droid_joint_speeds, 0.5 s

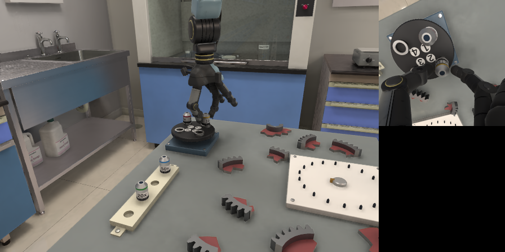R joints 15 63 -16 102 41 21 61, 618 -301 103, -1 -1 -100, -53 -85 2, 35, tips 0 -29 176, 30 125 156, 0 29 177, -30 124 157. Torso joints 902. Camera 463 552 428, 22 -89 -39, -97 -23 -3

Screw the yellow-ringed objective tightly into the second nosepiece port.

[0.27, -0.04, 0.34, 0.00, -0.87, -0.11, -1.37, 0.77, 0.000, 0.000, 0.000, 0.000, 0.000, 0.000, 0.000, 0.000, 0.000, 0.000, 0.000, 0.000, 0.000]
